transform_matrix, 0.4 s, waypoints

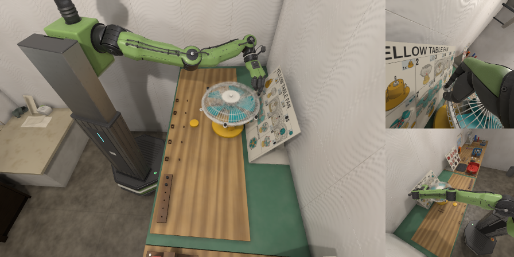R 207 -807 214, -26 -16 -95, -80 -51 31, 11, tips 15 28 125, 16 65 126, 6 44 74, -10 40 66. Base. Camera -583 -811 887, 55 26 -79, 35 -93 -7
matrix: 0.536 -0.804 -0.259 0.207 -0.844 -0.510 -0.163 -0.807 -0.001 0.306 -0.952 0.214; gripper: 0.011; thumb: 0.015 0.028 0.125; index: 0.016 0.065 0.126; middle: 0.006 0.044 0.074; ring: -0.010 0.040 0.066
base: 0.000 0.000 0.000

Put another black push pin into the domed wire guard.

matrix: 0.537 -0.803 -0.257 0.208 -0.844 -0.512 -0.162 -0.804 -0.001 0.304 -0.953 0.206; gripper: 0.010; thumb: 0.015 0.028 0.124; index: 0.015 0.065 0.125; ring: -0.010 0.041 0.066
